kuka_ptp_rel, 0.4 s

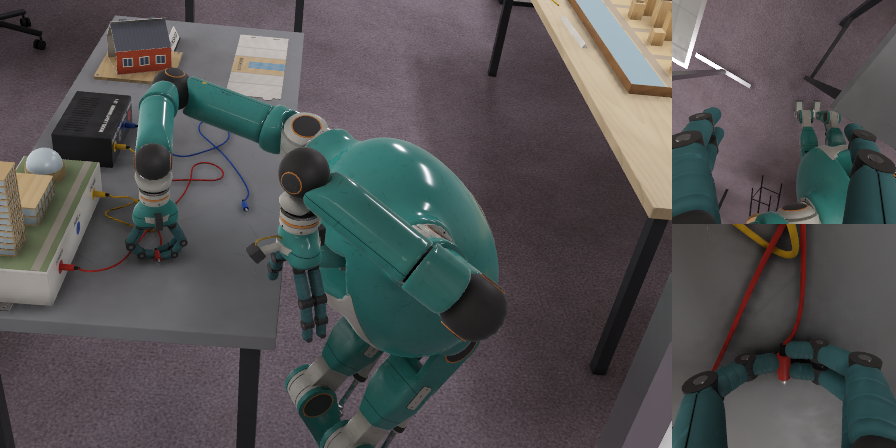R joints 108 78 -71 122 -81 88 78, 438 -201 878, 0 0 -100, -99 14 0, 6, tips 0 -13 128, 12 9 129, -12 11 129. L joints 156 93 -86 112 -52 111 -32, 370 277 1121, 0 0 -100, 0 -100 0, 126, tips 0 75 145, 12 -74 147, -12 -74 147. Torso joints 373. Base. Camera 837 1114 1951, -44 -69 -58, -88 47 10

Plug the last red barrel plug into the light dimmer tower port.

R: PTP_REL {A1 1.34, A2 7.57, A3 2.95, A4 2.01, A5 5.02, A6 2.66, A7 1.21}
R: GRIP(0.0)
R: SET_thumb({thumb_x 0.0, thumb_y 9.7, thumb_z -9.3})
R: SET_index({index_x 0.0, index_y -8.7, index_z -6.9})
R: SET_middle({middle_x 0.0, middle_y -9.5, middle_z -7.1})
L: PTP_REL {A1 0.04, A2 0.04, A3 0.03, A4 0.10, A5 0.05, A6 0.00, A7 0.08}
